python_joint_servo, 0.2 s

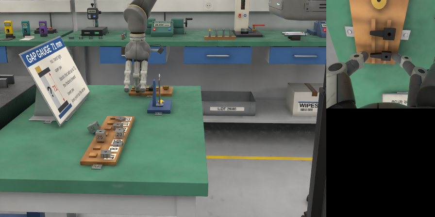R joints 33 69 9 78 -25 40 -117, 617 -285 887, 1 0 -100, 1 100 0, 57, tips 0 -42 176, 30 125 157, 0 39 178, -30 125 157. Torso joints 979. Base. Camera 441 1365 1298, 5 -95 -30, -100 -5 -1
arm.servo_j([0.580, 1.203, 0.160, 1.360, -0.438, 0.690, -2.041])
arm.gripper.move(0.057)
arm.move_thumb(0.000, -0.042, 0.176)
arm.move_index(0.030, 0.125, 0.157)
arm.move_middle(0.000, 0.039, 0.178)
arm.move_ring(-0.030, 0.125, 0.157)
torso.move(0.979)
base.move(0.000, 0.000, 0.000)

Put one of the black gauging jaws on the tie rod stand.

arm.gripper.move(0.048)
arm.move_thumb(0.000, -0.037, 0.176)
arm.move_index(0.030, 0.124, 0.157)
arm.move_middle(0.000, 0.034, 0.178)
arm.move_ring(-0.030, 0.124, 0.157)
